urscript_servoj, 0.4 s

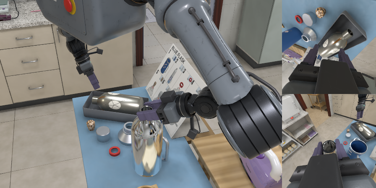R joints -49 63 -1 134 -65 14 -4, 51 -167 428, -35 82 -46, 92 39 -1, 42. L joints 38 71 -115 95 0 4 -105, 212 369 180, 15 -42 -89, 47 83 -31, 68. Torso joints 780. Base. Camera -444 -719 1030, 53 61 -59, 75 -66 -1
servoj([-0.8496, 1.0919, -0.0242, 2.3310, -1.1260, 0.2495, -0.0636]) # right
rq_move(142) # right
servoj([0.6631, 1.2460, -2.0146, 1.6513, -0.0082, 0.0634, -1.8382]) # left
rq_move(72) # left
set_torso([0.780])
set_base([0.000, 0.000, 0.0000])

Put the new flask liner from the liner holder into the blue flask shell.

servoj([-0.3337, 0.9524, -0.2644, 2.4005, -1.3657, 0.2199, 0.2163]) # right
rq_move(181) # right
servoj([0.5696, 1.1788, -1.9920, 1.8449, 0.0830, -0.3313, -1.6522]) # left
set_torso([0.781])
